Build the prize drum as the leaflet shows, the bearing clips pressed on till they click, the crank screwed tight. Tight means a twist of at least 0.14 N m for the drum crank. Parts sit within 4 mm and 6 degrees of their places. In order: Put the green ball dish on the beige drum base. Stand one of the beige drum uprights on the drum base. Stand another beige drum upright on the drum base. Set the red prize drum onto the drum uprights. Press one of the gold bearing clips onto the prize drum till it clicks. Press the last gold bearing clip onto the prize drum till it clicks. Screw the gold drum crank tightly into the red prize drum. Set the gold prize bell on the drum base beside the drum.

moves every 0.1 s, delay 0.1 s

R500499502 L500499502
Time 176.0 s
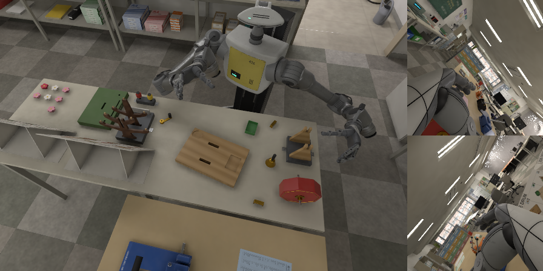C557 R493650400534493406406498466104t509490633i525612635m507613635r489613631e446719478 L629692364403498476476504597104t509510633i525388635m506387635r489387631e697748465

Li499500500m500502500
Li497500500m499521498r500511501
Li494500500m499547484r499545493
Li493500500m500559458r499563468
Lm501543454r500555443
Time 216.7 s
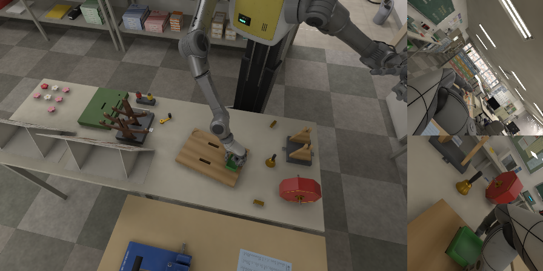C557 R538749373490597476590499457035t512511634i516578635m507548568r489546560e490641452 L629610364403498476476504597074t509510633i516388634m506453580r490457572e697665466

Rt498519498
R500498503t498520498
Rt498519498
R499500503t498520497
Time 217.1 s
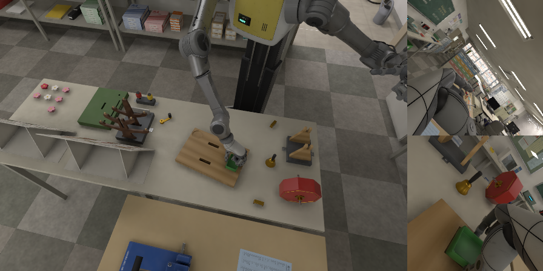C557 R538749372489597476590499457035t512512634i517578635m507548568r489546560e490641452 L629610364403498476476504597074t509510633i516388634m506453580r490457572e697665466

Rt498519497
R500501503t498519497
Rt498519498
R499501503t498519498
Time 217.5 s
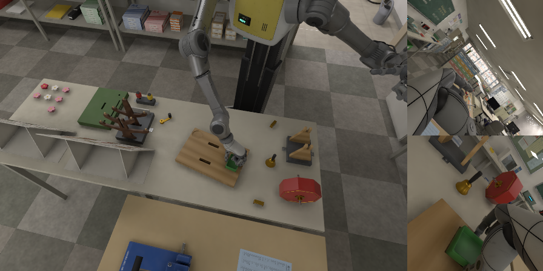C557 R538749373490597476590499457035t512512634i517579635m507548568r489546560e491641452 L629610364403498476476504597074t509510633i516388634m506453580r490457572e697665466

Rt499519498
R499499503t499519498
R500499504t499519498
R500499504t499519498
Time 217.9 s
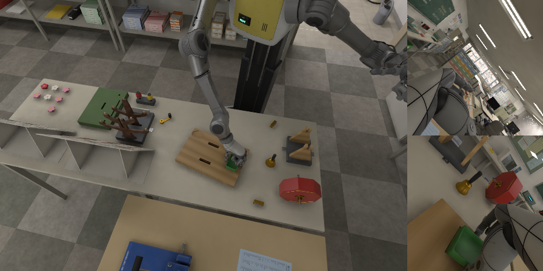C557 R538749373490597476590499457035t512513634i517579636m507548568r489546560e490641452 L629610364403498476476504597074t509510633i516388634m506453580r490457572e697665466

R501498504t499519498
Rt499519498
R501499504t499519498
R501500504t499519498
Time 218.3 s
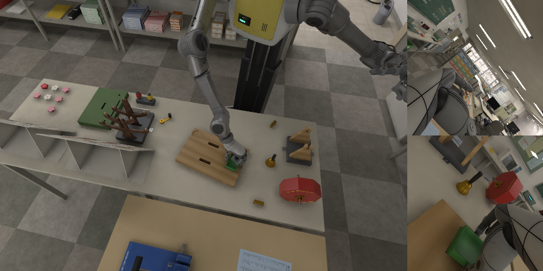C557 R538749373490597476590499457035t512513634i517579636m507548568r489546560e489641452 L629610364403498476476504597074t509510633i516388634m506453580r490457572e697665466

R501501504t499519498
R501501503t499519498
R500501503t499519497
Rt499519498
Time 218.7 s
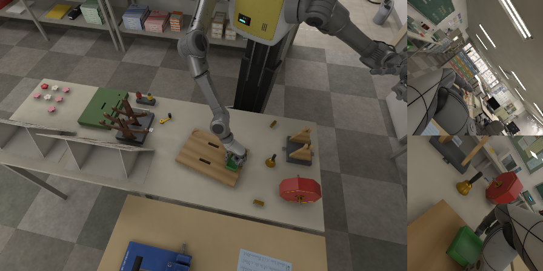C557 R538749373490597476590499457035t512512634i517579635m507548568r489546560e489642452 L629610364403498476476504597074t509510633i516388634m506453580r490457572e697665466

Rt500519497
Rt500519498
Rt500519498
R500501503t500519498
R501500502t500519498
R502499502t500519498
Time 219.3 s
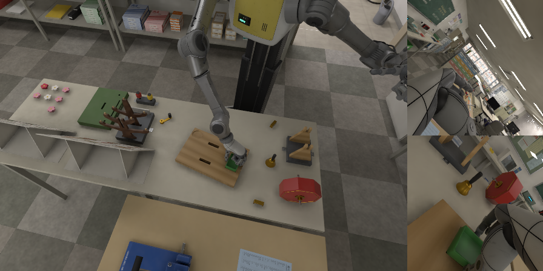C557 R538749373490597476590499457035t512512634i517579635m507548568r489546560e489642452 L629610364403498476476504597074t509510633i516388634m506453580r490457572e697665466

R502499501t499519498
R502498501t500519498
R502498501t500519498
R501499502t500519498
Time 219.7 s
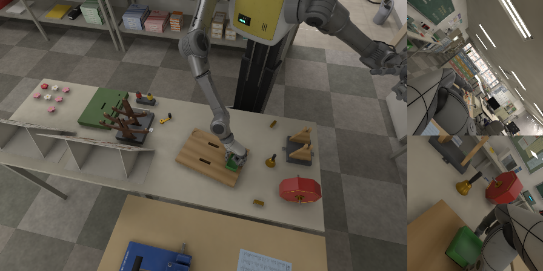C557 R538749373490597477590499457035t512511634i517578635m507548568r489546560e490641452 L629610364403498476476504597074t509510633i516388634m506453580r490457572e697665466

R500500503t500519498
R500501503500500500500t500519498i501485497
Rt500519498
R500502503t500519498
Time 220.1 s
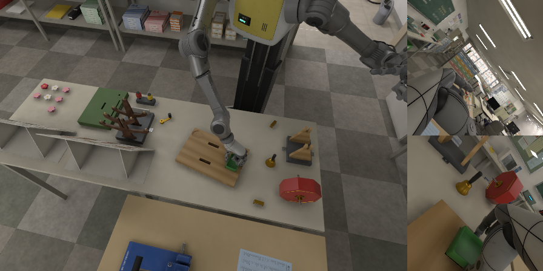C557 R538749373490597477590499456035t512511634i517578635m507548568r489546560e490641452 L629610364403498476476504597074t509510633i516388634m506453580r490457572e697665466

R500501501t500519498
R499500500t501519498
R499500501t501519498
R499500503t500520498
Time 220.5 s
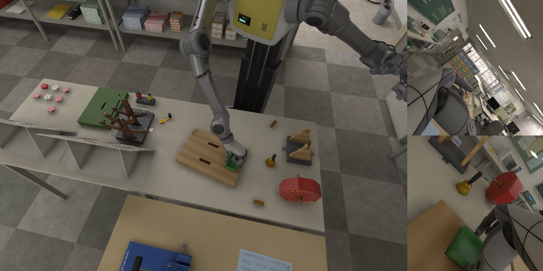C557 R538749373490597477590499457036t512511634i517578635m507548568r489546560e491641451 L629610364403498476476504597074t509510633i516388634m506453580r490457572e697665466

R499501503t501520498
Rt501521498
Rt501520498
R499501501t501520498
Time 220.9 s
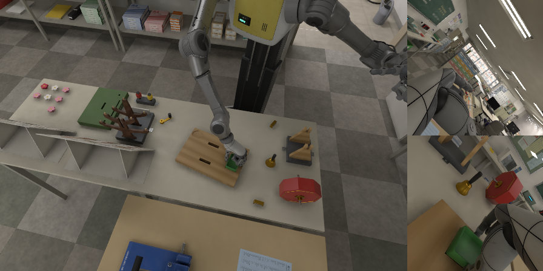C557 R538749373490597477590499457035t512512634i517578635m507548568r489546560e490641452 L629610364403498476476504597074t509510633i516388634m506453580r490457572e697665466

R498500500t501519498
R498500499t501519498
R497499499t501519498
R497498501t501519498
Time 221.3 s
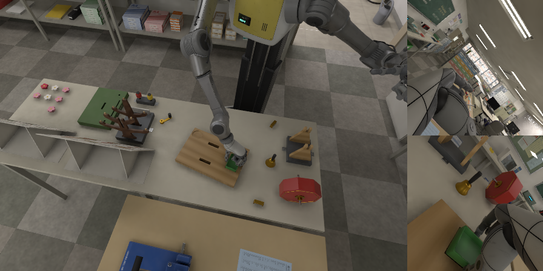C557 R538749372490597477590499457035t512512634i517578636m507548568r489546560e492640451 L629610364403498476476504597074t509510633i516388634m506453580r490457572e697665466

R498499503t501520498i501483496
Rt501520498
R498500503t501519498
R499501502t501519498
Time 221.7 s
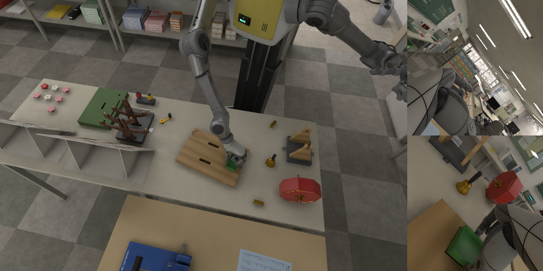C557 R538749373490597477590499457035t512513634i516579636m507548568r489546560e491640452 L629610364403498476476504597074t509510633i516388634m506453580r490457572e697665465

Rt501519498
R498501501t501518498
R497500500t501518498
R497499502t501518498
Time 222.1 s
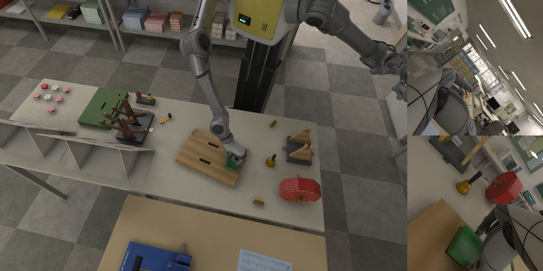C557 R538749373490597477590499457035t512513634i516579635m507548568r489546560e491640451 L629610364403498476476504597074t509510633i516388634m506453580r490457572e697665466

R498499503t501518498
R499500503t501519498
Rt500519498
R499501503t500519498
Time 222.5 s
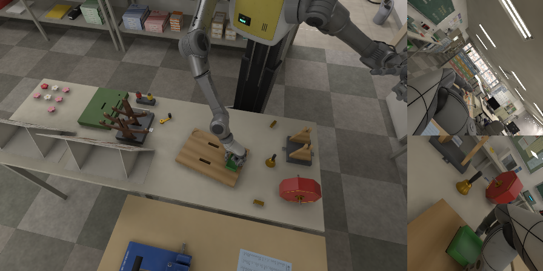C557 R537749373490597477590499457035t512513634i516579635m507548568r489546560e490641452 L629610364403498476476504597074t509510633i516388634m506453580r490457572e697665465

Rt500519498
R499500502t501519498
R499500503t501519498
Rt500519497
Rt500519498
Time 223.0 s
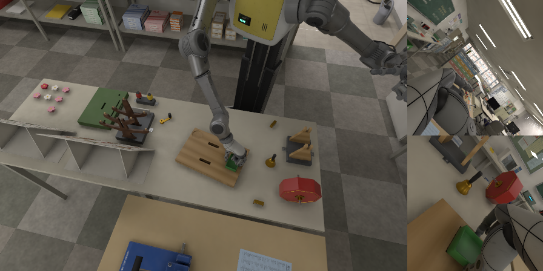C557 R537749373490597477590499457035t512513634i516579635m507548568r489546560e490641452 L629610364403498476476504597074t509510633i516388634m506453580r490457572e697665466

R499501503t500518498
R500502503t500518498
Rt500518498
R499500503t500518498
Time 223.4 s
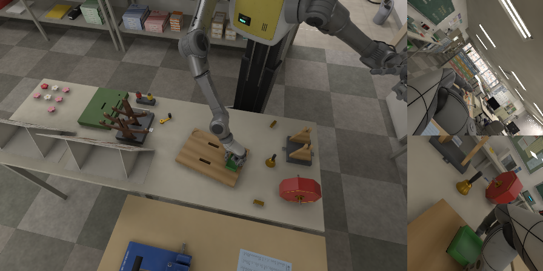C557 R537749373490597476590499457035t512513634i515579635m507548568r489546560e490641452 L629610364403498476476504597074t509510633i516388634m506453580r490457572e697665466

R500500504t500518498
Rt500518498
R500501503t500518498
Rt499518498
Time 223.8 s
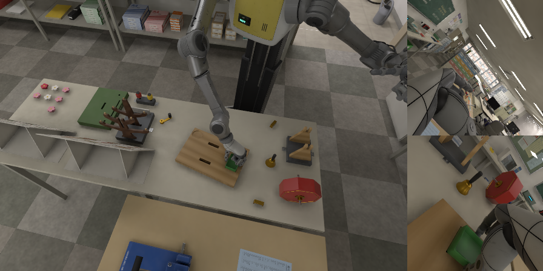C557 R537749373490597476590499457035t512513634i515579635m507548568r489546560e489642452 L629610364403498476476504597074t509510633i516388634m506453580r490457572e697665466

Rt499518498
R500501504t499518497i503482496
R501500504t499519497
R501499503t499518498
